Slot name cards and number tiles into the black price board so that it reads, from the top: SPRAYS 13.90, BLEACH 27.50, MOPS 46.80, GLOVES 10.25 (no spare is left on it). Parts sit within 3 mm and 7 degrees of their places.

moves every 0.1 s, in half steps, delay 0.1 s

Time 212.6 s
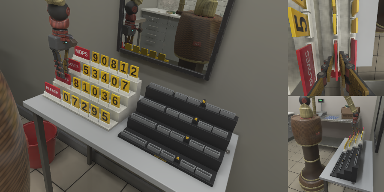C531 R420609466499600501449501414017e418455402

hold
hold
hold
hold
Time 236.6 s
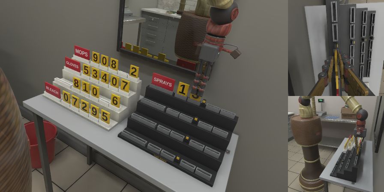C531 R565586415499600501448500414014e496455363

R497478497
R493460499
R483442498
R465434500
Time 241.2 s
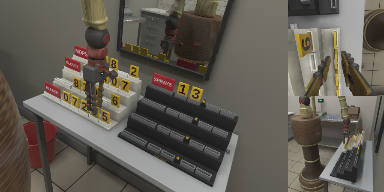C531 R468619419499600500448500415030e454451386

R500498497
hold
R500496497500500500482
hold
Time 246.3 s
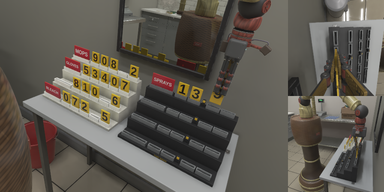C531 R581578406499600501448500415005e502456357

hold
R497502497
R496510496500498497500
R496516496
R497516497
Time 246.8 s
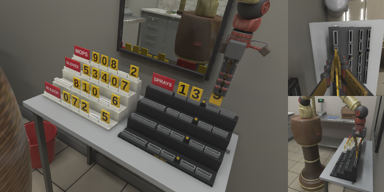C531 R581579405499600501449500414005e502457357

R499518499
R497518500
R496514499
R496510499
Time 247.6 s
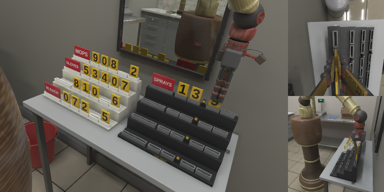C531 R581585405500600501449501414005e503460357

R499498499
R497500497
hold
hold
R497496500
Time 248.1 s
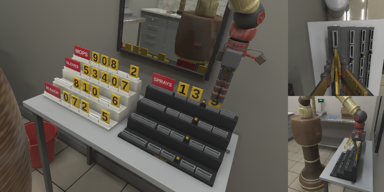C531 R581585405500600501449501414005e503460357

hold
hold
R497496497
R497496497500500500510
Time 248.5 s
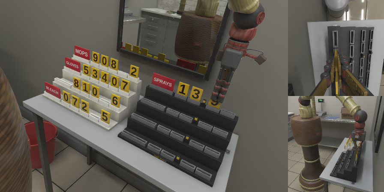C531 R581585405500600501449500414005e503461358

R497496497500500500508
hold
hold
R497496500500500500519
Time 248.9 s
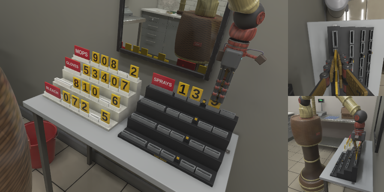C531 R581585405499600501449500414011e503460357

R497490500
R497480500
R487460505
R472442513
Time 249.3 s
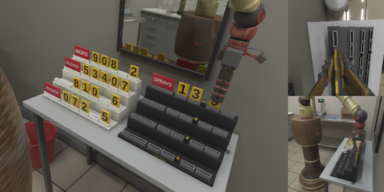C531 R581584405499600501449500414014e503459357

R452438526
R430446539
R416458548
R412466552
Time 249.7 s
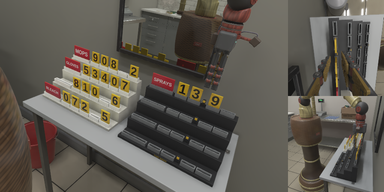C531 R574574409500600501449501414029e496448359

R409476552
R409482552
R410486551
R410490551500502503500
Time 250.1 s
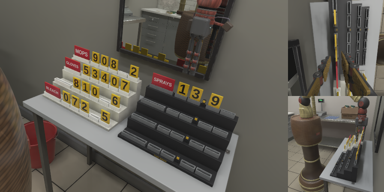C531 R552567423500600501449501414029e485439364

R410490551
R410494551
R409494550
R409494550
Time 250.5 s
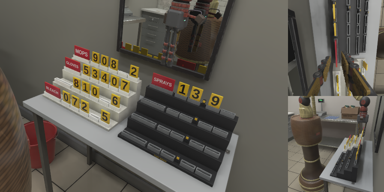C531 R533566435500600500448500415029e475435370

R410494551
R410496551
R410496551501498501500
R412498550
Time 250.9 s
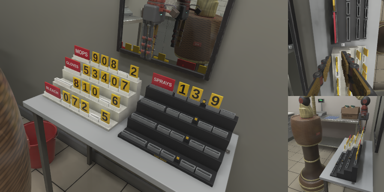C531 R513566446500600500448500415029e465432376

R410498548
R410500548
R409502550
R412506550
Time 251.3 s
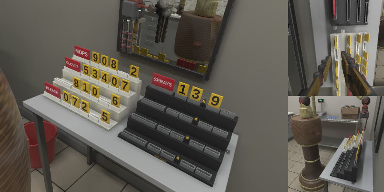C531 R493566458500600500449500414029e455433382

R416510548
R421512545
R437518534
R453524525
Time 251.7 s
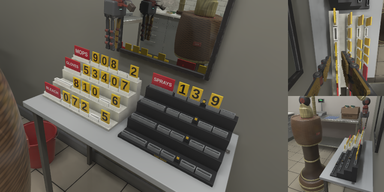C531 R477568468500600500449500414029e446436389

R472522513
R489516503
R497506500
hold
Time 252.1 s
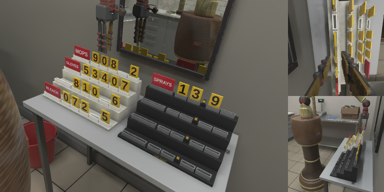C531 R468574474500600500449500414029e443440393

hold
R498496496
hold
hold
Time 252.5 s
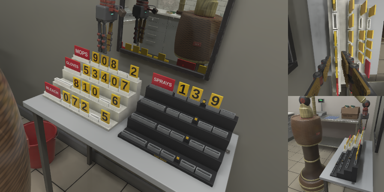C531 R467575474499600500449500414029e443440393

R503496494
hold
R501494496
hold
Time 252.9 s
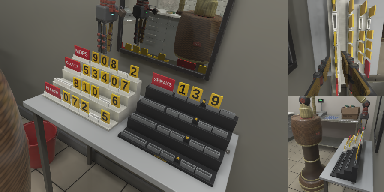C531 R468575473499600500449500414029e443440393

hold
R500506497
R500518497
R500534497
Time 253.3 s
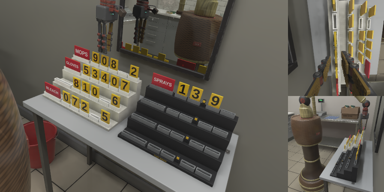C531 R468575473499600501449500414029e443441393

R500542497503502500488
R500536497
R500522497500500500500
hold
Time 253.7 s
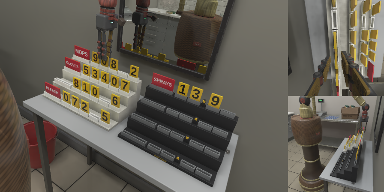C531 R468584474499600501448501415029e444446395

R498498496
R498494496500500500473
R500496494
hold
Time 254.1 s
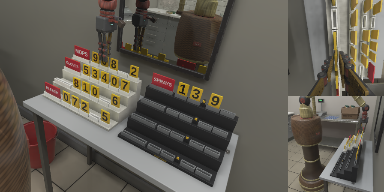C531 R468585474499600501448500414015e444447396

hold
hold
hold
R500494497
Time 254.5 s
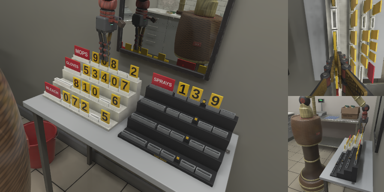C531 R468585473499600500448500414005e444447396

R500486497
R500472497
R500454497
R501438496
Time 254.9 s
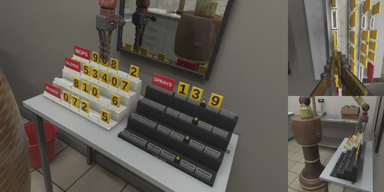C531 R468584474499600501448500414005e444445395

R507418493
R514404488
R529402480500500500500
R543410471
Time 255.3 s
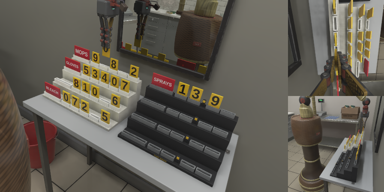C531 R469567473499600501448501414005e443435390

R559430462
R573454453
R585478448
R589490446
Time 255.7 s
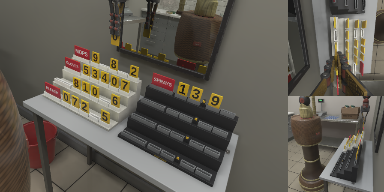C531 R481552465499600501448501414005e447426381

R589498443
R588498442
R588498442
R589496443
